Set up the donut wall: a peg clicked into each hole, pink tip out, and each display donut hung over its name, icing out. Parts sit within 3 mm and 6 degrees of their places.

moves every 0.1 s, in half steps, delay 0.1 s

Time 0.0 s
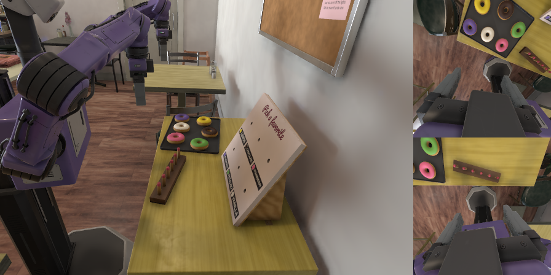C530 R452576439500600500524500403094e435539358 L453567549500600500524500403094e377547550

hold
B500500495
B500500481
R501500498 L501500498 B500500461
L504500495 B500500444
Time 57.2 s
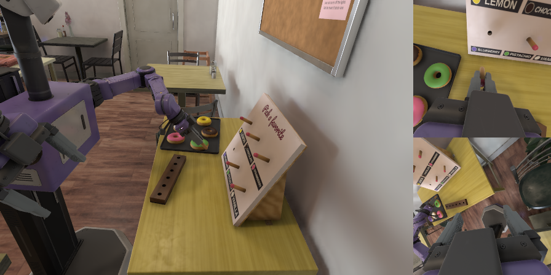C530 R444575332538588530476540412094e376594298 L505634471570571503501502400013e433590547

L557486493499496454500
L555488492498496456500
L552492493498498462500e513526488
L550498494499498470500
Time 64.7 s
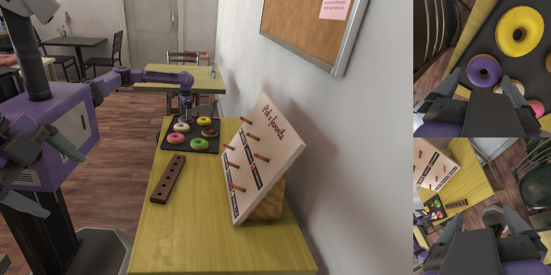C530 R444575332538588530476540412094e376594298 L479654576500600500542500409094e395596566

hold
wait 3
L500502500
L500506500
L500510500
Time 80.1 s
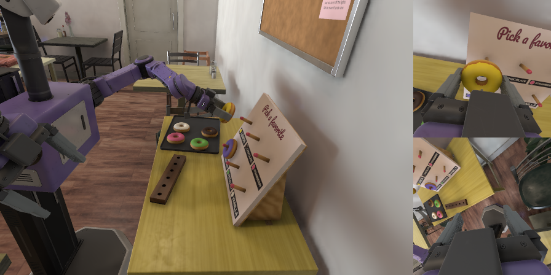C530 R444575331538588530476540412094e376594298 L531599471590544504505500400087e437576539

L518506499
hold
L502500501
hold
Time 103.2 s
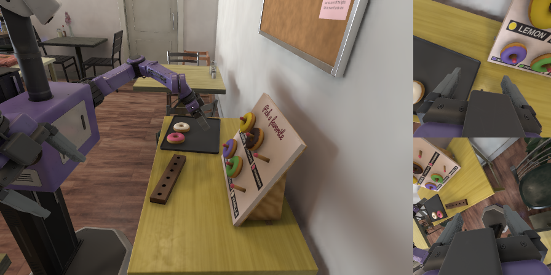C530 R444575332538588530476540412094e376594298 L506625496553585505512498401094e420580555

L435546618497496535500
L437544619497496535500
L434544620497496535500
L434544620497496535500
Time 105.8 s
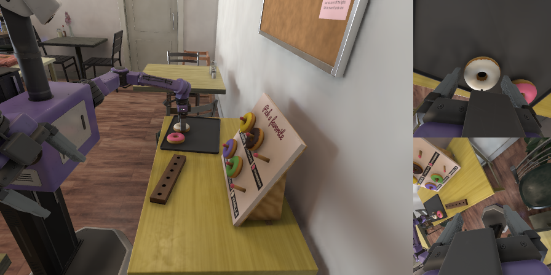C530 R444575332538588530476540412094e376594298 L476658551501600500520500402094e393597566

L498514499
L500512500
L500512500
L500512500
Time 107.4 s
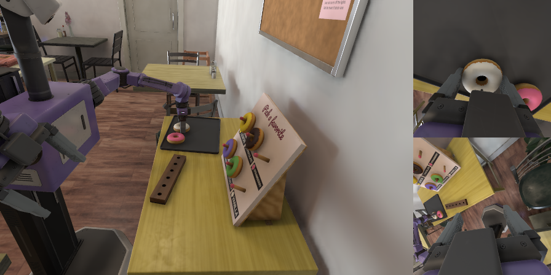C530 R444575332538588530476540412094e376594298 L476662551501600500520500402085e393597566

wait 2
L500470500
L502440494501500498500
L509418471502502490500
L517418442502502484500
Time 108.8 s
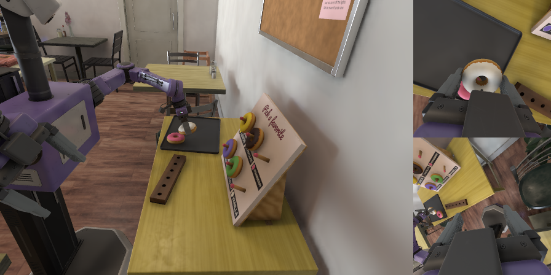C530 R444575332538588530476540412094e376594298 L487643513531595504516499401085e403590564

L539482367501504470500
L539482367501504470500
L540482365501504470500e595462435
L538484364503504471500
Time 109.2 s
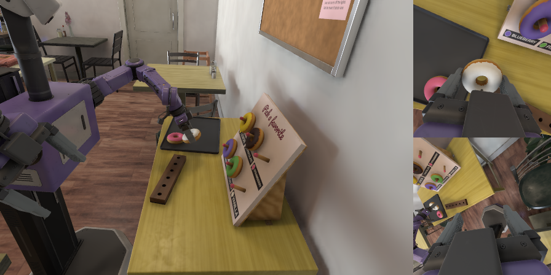C530 R444575332538588530476540412094e376594298 L494640488548587505513498401085e421581554

L537484366503504471500
L537482366504504469500
L537482366501504470500e583474396
L537482366501504470500e577482389
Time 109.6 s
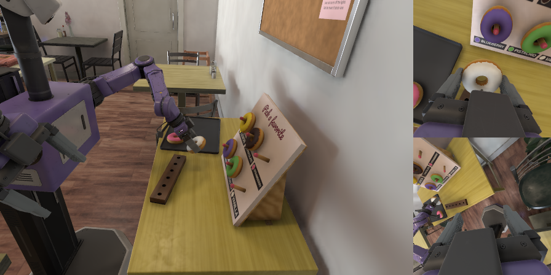C530 R444575332538588530476540412094e376594298 L500638468561579506512499401085e433577543

L539482367503504471500e570486381
L537480366503504471500e561490376
L537480366503504471500e552496372
L537480366503504471500e543504373
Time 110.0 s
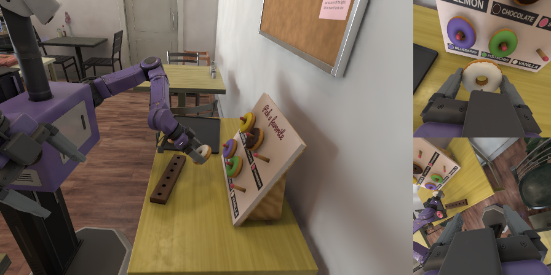C530 R444575332538588530476540412094e376594298 L507635443574567506509499400085e448573518

L537480366503504471500
L537480366503504471500
L534480367503504471500e514516370
L536482374502504473500e506526377
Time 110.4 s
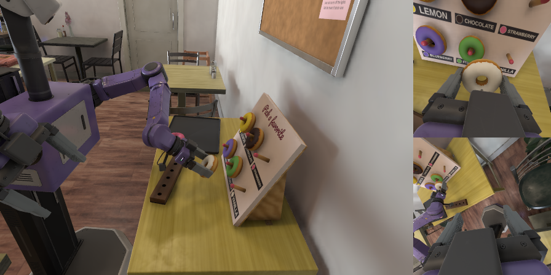C530 R444575332538588530476540412094e376594298 L512632423583555506507499400085e452574501

L539490397501504477500
L543498425501504481500
L543504459
L535508482501502492500
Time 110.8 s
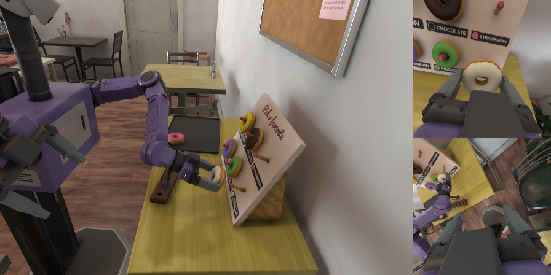C530 R444575331538588530476540412094e376594298 L519631406589544505505500400085e453578482

hold
hold
hold
hold
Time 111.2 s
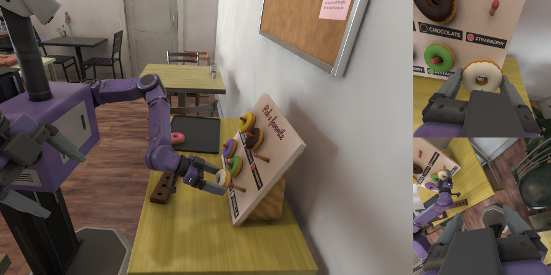C530 R444575332538588530476540412094e376594298 L522632405591542504505500400085e452580479

L516506502
L535516503
L552524504e504530491
L561530503
L563530504
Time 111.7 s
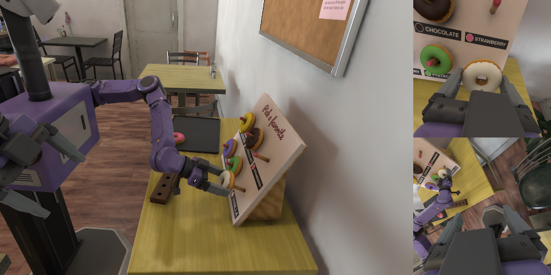C530 R444575332538588530476540412094e376594298 L527634405591542505505500400085e453582478

L559530504
L546526504
L532522502500502500509
L517516500
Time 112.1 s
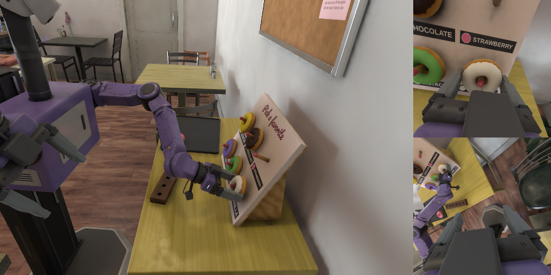C530 R444575332538588530476540412094e376594298 L537639406590542505505500400085e453588475

hold
hold
hold
hold
L472486500
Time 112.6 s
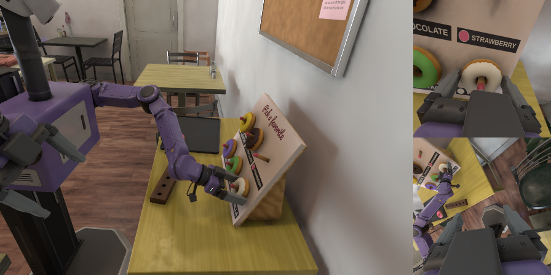C530 R444575332538588530476540412094e376594298 L539641406590542504504500400094e453590474

L442474500499498502500e503474529
L409462511498498510500
L397464532499498519500
L404478567498498527500
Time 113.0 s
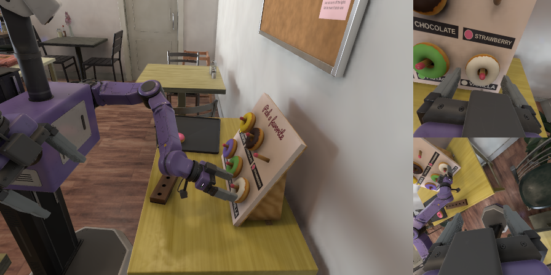C530 R444575332538588530476540412094e376594298 L529637406589545504505500400094e453586478

L421496600498498532500e500454612
L435508623497498533500e495468630
L443514630497496533500e486478635
L442514632497496535500e476482633
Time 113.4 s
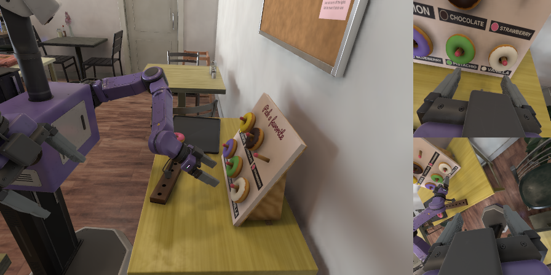C530 R444575332538588530476540412094e376594298 L516636423580560504505499400094e453577495

L442516632498496536500e467486629
L440514631498498536500e456490629
L440514633498498536500e448502628
L440516633498498536500
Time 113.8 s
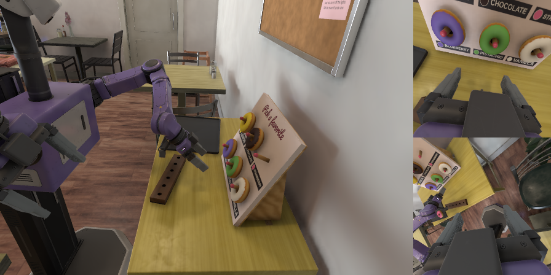C530 R444575332538588530476540412094e376594298 L506638444567574504507499400094e448575518

L440514633498496536500
L440514631498496536500
L440514631498496536500e417522604
L440514631498498536500e410532600
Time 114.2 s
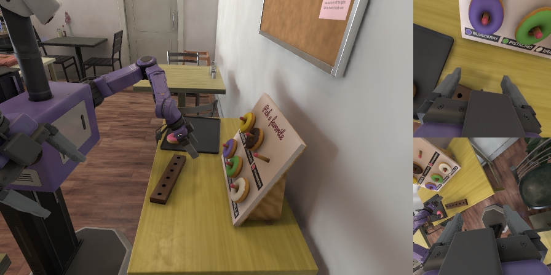C530 R444575332538588530476540412094e376594298 L495641469549587503509499400094e434577542

L440514633498498538500e408538588
L438512632498498538500
L438512632498496538500
L439512630498496538500
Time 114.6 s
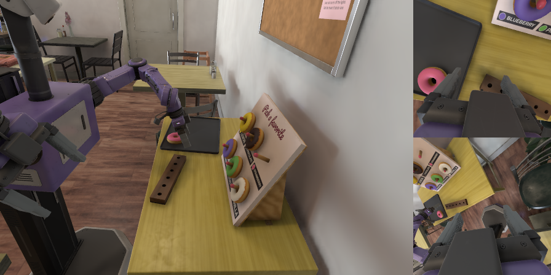C530 R444575332538588530476540412094e376594298 L486643489532595502510499400094e422582554

L439512630498498538500
L439514629498498538500
L442520621498498536500
L456536592500498528500
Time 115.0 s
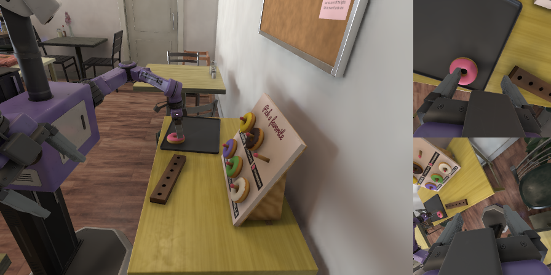C530 R444575332538588530476540412094e376594298 L475645513509600500511499401094e403590563

L472554560499498519500
L484556528500500511500
L494544510
L497524501501500503500
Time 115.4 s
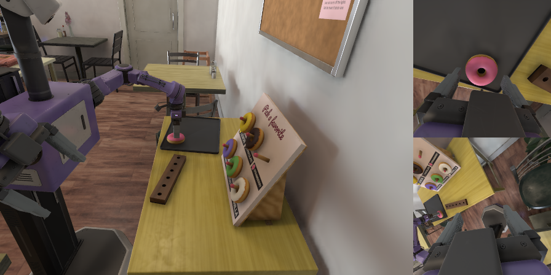C530 R444575332538588530476540412094e376594298 L471653520501600500512500401094e400593565

hold
hold
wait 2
L500502500
L500506500
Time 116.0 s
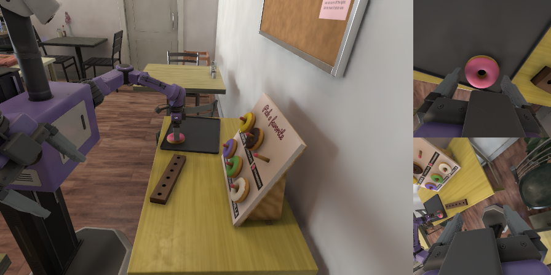C530 R444575332538588530476540412094e376594298 L471655520500600500512500401094e400593564

L500510500
L498512499
L498514499
L498514499
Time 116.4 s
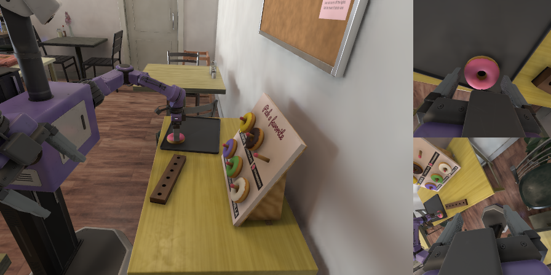C530 R444575332538588530476540412094e376594298 L471656520500600500512500401094e400593564

L500514500
L500512500
L500512500
L499514502
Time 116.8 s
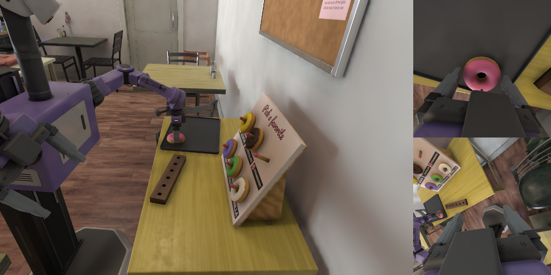C530 R444575332538588530476540412094e376594298 L471659520500600500512500401094e401593564

L500514500
L500514500
L500510500
hold
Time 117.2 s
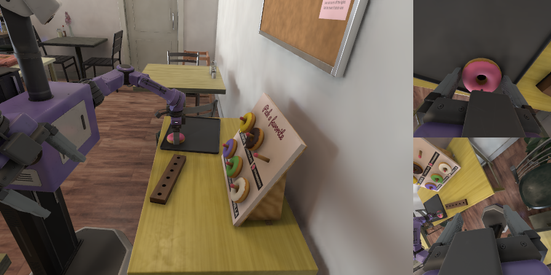C530 R444575332538588530476540412094e376594298 L471661520500600500512500401094e401593564

hold
hold
L500500500500500500497
hold
L500500500500500500497
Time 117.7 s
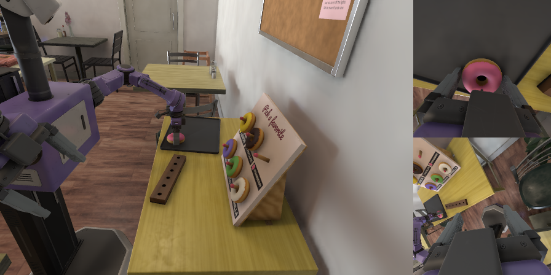C530 R444575332538588530476540412094e376594298 L471661520500600500512500401091e401593564

hold
L500500500500500500497
hold
L500500500500500500497
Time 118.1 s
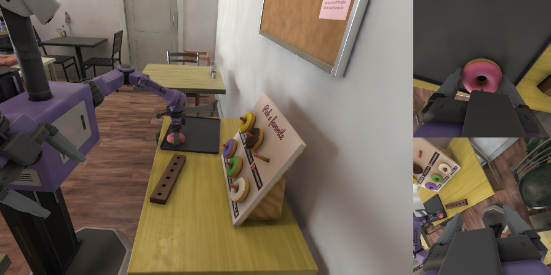C530 R444575332538588530476540412094e376594298 L471661520500600500512500401086e401593564

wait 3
L500468500499500497500
L502436494500500496500
L515408474500500489500
L529404445503502482500
L548416414504502474500e552466482
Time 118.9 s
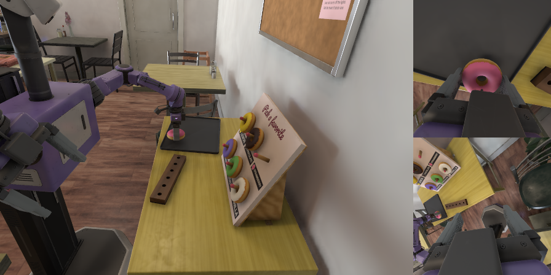C530 R444575332538588530476540412094e376594298 L472653519503600500512500401086e400593565

L559432392502502468500
L563444381501502466500
L565448377501502466500
L565448377502502464500
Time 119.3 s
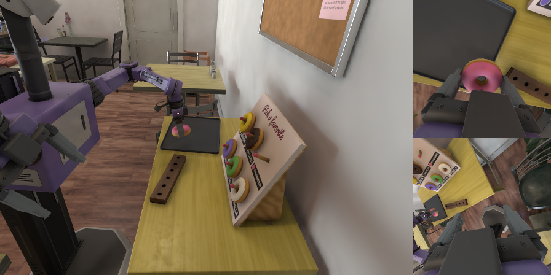C530 R444575332538588530476540412094e376594298 L481641503519598502511500401086e410586561

L565448377502504464500
L567446376502504464500e580450431
L565446377502504464500e579456422
L565446377501502466500e576458414
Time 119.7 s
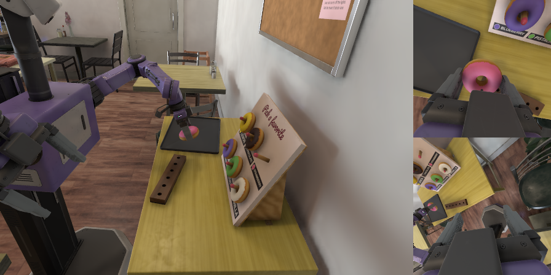C530 R444575332538588530476540412094e376594298 L492632483538592503509500400086e424576551

L565446377502502464500e570460407
L566446375502502464500e564462401
L566446375502502464500e559468397
L565444377501502466500e552470392
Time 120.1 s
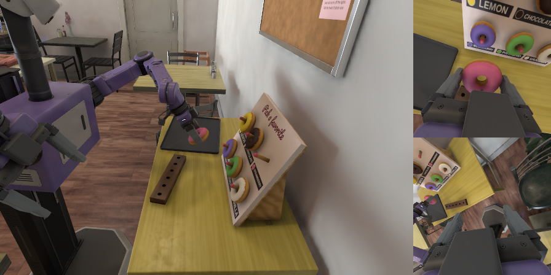C530 R444575332538588530476540412094e376594298 L503623462556583504509499400086e436569535

L565442377501504466500e545476389
L564444379503504467500e538480386
L564444379503504465500e532488384
L565444377503502465500e525494379
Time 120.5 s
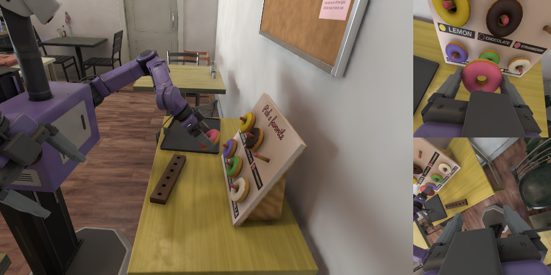C530 R444575332538588530476540412094e376594298 L513614441570571504507499400086e445565517

L563442377502502464500e519500378
L562442378501502466500e511506377
L562444385503502467500e506514379
L562458404503502471500
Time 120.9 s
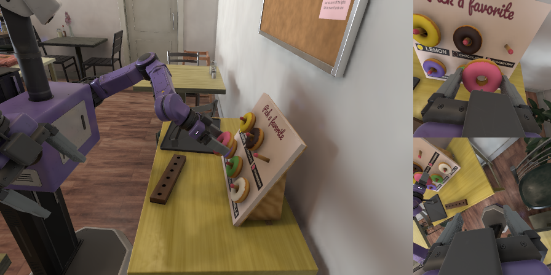C530 R444575332538588530476540412094e376594298 L524605420583556505506500400086e449564496

L562474428503502476500
L553490461500502483500
L541500484
L526502500
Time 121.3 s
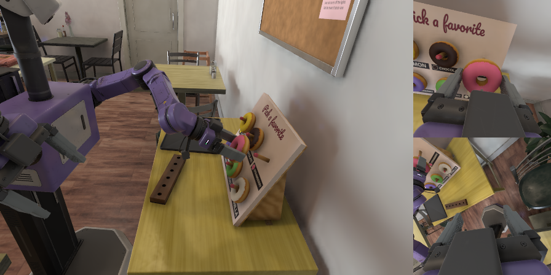C530 R444575331538588530476540412094e376594298 L534600406590544505505500400086e449568479

hold
L503500503
hold
hold
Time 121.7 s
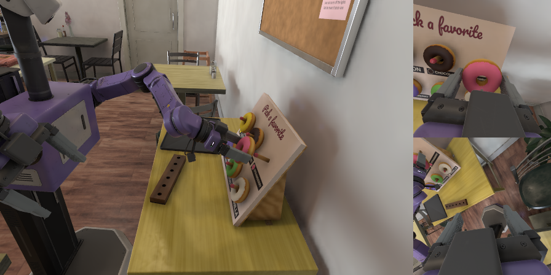C530 R444575332538588530476540412094e376594298 L537600406591542504505500400086e449569478

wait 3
L501498503
hold
hold
L514506502
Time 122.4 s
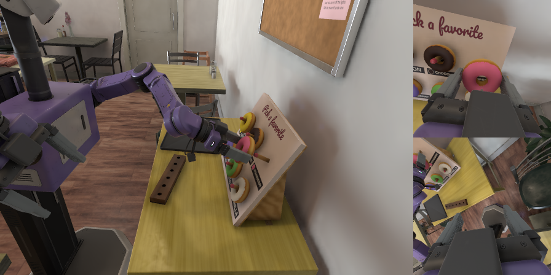C530 R444575332538588530476540412094e376594298 L537600406591542504505500400086e449569478

L532514502
L551522501
L562526501e506544470
L563530504
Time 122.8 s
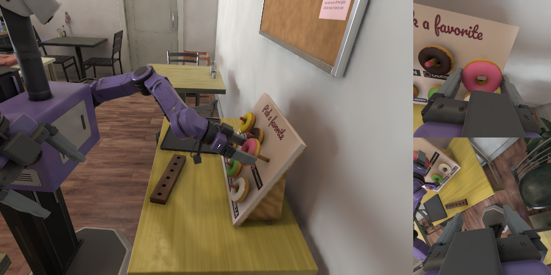C530 R444575332538588530476540412094e376594298 L543603406590542504505500400086e449572476

L557530504
L544528503
L532524502501500498510
L517516500
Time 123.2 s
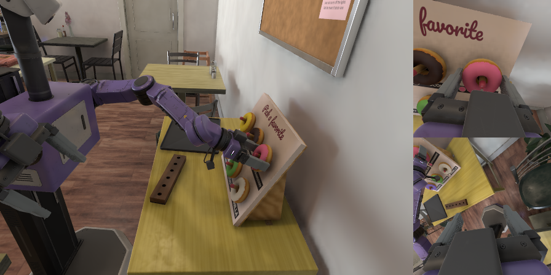C530 R444575332538588530476540412094e376594298 L552608407590542504505500400086e450579470

hold
hold
hold
hold
L477488499
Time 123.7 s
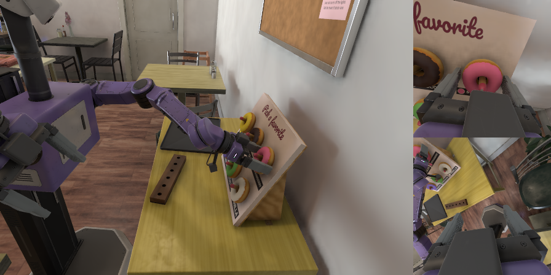C530 R444575332538588530476540412094e376594298 L554609407591542505505500400094e449582468

L451476498
L420460496e502446555
L400452496
L394448496
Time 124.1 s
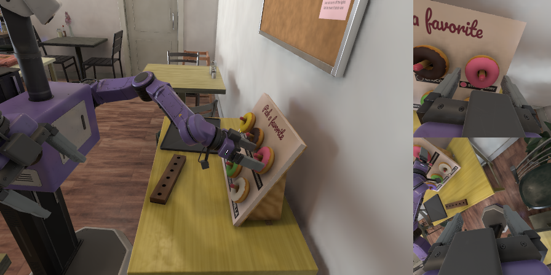C530 R444575332538588530476540412094e376594298 L543604406591542504505500400094e450574475

L396450497499500502500
L408458497e487452532
L425466498
L447476498
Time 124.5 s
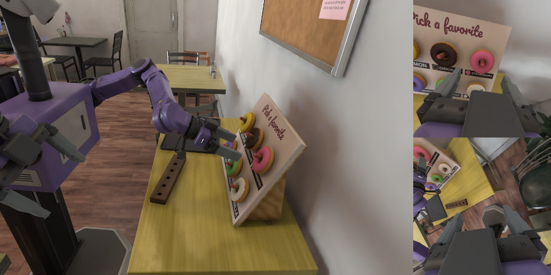C530 R444575332538588530476540412094e376594298 L528597405591542504504500400094e448566480

L464482498
hold
hold
hold
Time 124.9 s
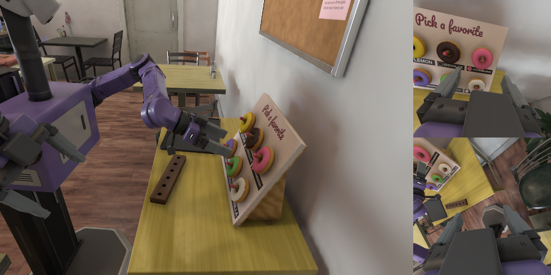C530 R444575332538588530476540412094e376594298 L522594405591542504505500400094e446562482

hold
hold
hold
hold
